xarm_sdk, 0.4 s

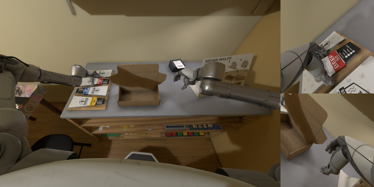R 599 -213 1005, 7 4 -100, 89 46 8, 60, tips 12 13 134, 25 89 135, 6 89 136, -12 89 131. L 720 465 846, 0 0 -100, -100 -4 0, 91, tips 10 2 134, 25 -104 135, 6 -105 135, -12 -105 132. Base. Head 5 53. Camera 130 7 1491, 60 5 -80, 9 -100 0
right.set_servo_cartesian([599.5, -212.8, 1005.1, 175.2, 0.0, 117.3])
right.set_gripper_position(492)
right.move_thumb(12.3, 12.7, 134.3)
right.move_index(25.1, 89.0, 135.4)
right.move_middle(6.4, 89.0, 135.6)
right.move_ring(-11.7, 89.5, 131.4)
left.set_servo_cartesian([719.7, 465.1, 846.0, 179.8, 0.2, -87.7])
left.set_gripper_position(744)
left.move_thumb(9.9, 2.4, 133.9)
left.move_index(25.0, -104.5, 135.2)
left.move_middle(6.5, -104.8, 135.4)
left.move_ring(-11.6, -105.0, 131.6)
base.move(0.0, 0.0, 0.0)
head.move(5.1, 52.7)

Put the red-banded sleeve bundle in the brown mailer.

right.set_servo_cartesian([599.6, -212.4, 1005.0, 175.2, 0.0, 117.3])
right.move_thumb(12.2, 12.8, 134.3)
right.move_index(25.1, 88.9, 135.4)
right.move_ring(-11.7, 89.6, 131.4)
left.set_servo_cartesian([720.6, 465.3, 845.4, 179.9, 0.1, -87.7])
left.set_gripper_position(661)
left.move_thumb(10.9, -3.7, 133.9)
left.move_index(25.0, -96.7, 135.2)
left.move_middle(6.5, -98.1, 135.4)
left.move_ring(-11.6, -99.0, 131.6)
base.move(-0.1, -0.1, 0.0)
head.move(5.2, 52.7)
